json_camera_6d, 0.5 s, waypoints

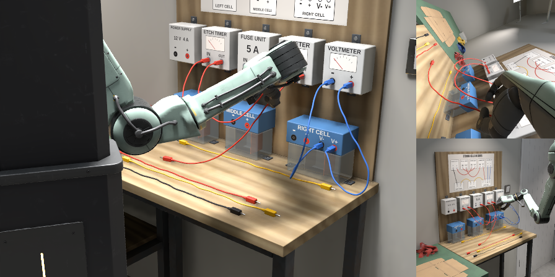R 147 -107 1408, 27 53 80, -49 -64 59, 8, tips 23 37 128, 24 75 131, 8 52 85, -13 50 74. Base. Camera 592, 0 -94 -33
{"arm": {"position": [0.147, -0.107, 1.408], "rotation": [-0.829, 0.552, -0.089, -0.491, -0.643, 0.587], "gripper": 0.008, "thumb": [0.023, 0.037, 0.128], "index": [0.024, 0.075, 0.131], "middle": [0.008, 0.052, 0.085], "ring": [-0.013, 0.050, 0.074]}, "base": [0.000, 0.000, 0.000]}

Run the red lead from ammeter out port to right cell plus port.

{"arm": {"position": [0.023, 0.005, 1.446], "rotation": [-0.995, 0.087, 0.040, -0.024, -0.634, 0.773], "gripper": 0.008, "thumb": [0.023, 0.037, 0.128], "index": [0.024, 0.076, 0.131], "middle": [0.008, 0.052, 0.089], "ring": [-0.013, 0.048, 0.079]}, "base": [0.000, 0.000, 0.000]}
